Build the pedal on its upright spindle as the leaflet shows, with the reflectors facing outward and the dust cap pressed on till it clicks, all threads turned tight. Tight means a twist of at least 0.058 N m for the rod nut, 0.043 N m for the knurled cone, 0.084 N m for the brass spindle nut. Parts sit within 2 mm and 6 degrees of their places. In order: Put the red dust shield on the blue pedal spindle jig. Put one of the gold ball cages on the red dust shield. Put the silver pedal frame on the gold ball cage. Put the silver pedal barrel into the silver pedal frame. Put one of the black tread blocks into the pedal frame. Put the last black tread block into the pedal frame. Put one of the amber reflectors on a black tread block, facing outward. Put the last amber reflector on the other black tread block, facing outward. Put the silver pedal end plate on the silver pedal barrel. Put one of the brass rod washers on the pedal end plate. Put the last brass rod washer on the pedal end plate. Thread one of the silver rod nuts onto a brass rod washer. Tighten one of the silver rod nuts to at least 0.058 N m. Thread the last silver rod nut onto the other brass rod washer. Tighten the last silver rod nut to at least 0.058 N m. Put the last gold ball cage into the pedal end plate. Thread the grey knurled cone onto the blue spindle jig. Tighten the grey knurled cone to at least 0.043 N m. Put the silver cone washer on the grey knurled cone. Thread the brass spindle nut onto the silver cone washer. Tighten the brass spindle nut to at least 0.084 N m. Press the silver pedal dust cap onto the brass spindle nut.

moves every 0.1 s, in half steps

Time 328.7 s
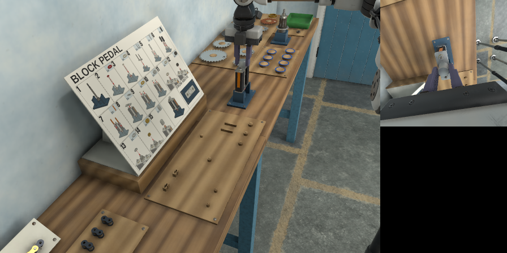C537 R536626496500600500590500457026e620567462

R500492500500500500500
hold
hold
hold
hold
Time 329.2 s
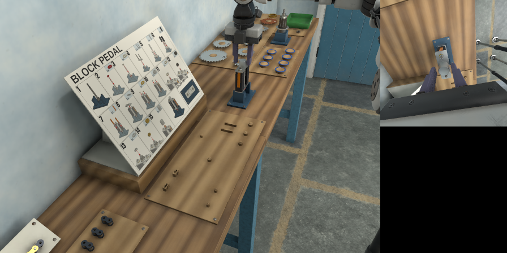C537 R536625496500600500590500457036e619567462

R500484500
R500464500500500500534
R502438499e498466494
R503420495e500456490
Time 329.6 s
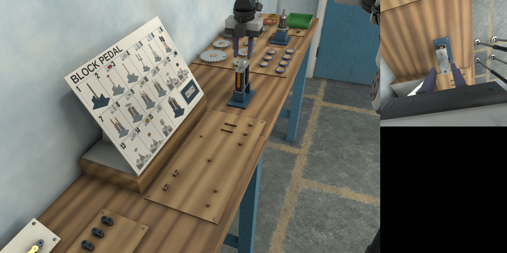C537 R536618496500600500590500457036e619563461

R511412481e509454485
R519416467e521456481
R530430451e535464477
R536450443e543470473
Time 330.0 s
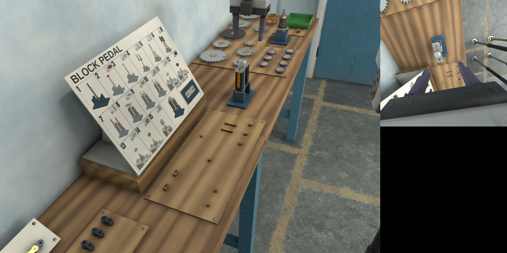C537 R540600489500600501590501457070e624554457

R531470452
R521484465
R511494481
hold
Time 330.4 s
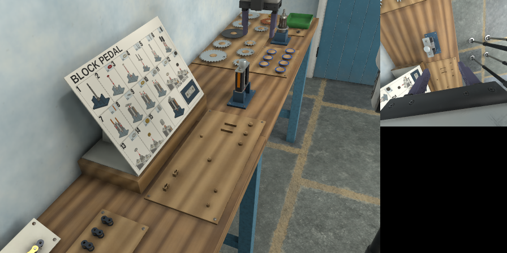C537 R545595481500600501590501457070e630551453

R500500500
hold
hold
hold
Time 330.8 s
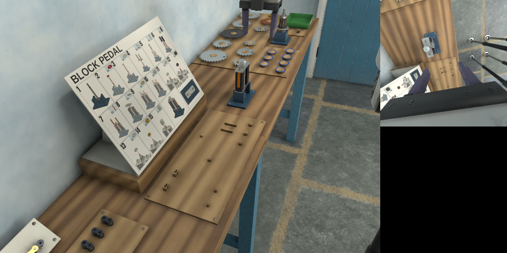C537 R545595481500600500590500457070e630551453

hold
hold
hold
hold
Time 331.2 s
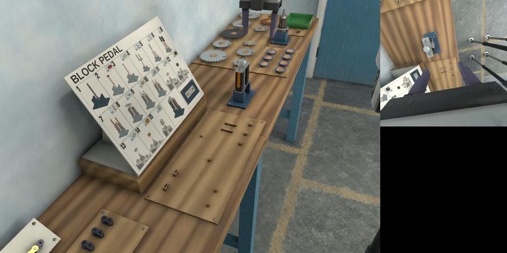C537 R545595481500600500590500457070e630551453

done
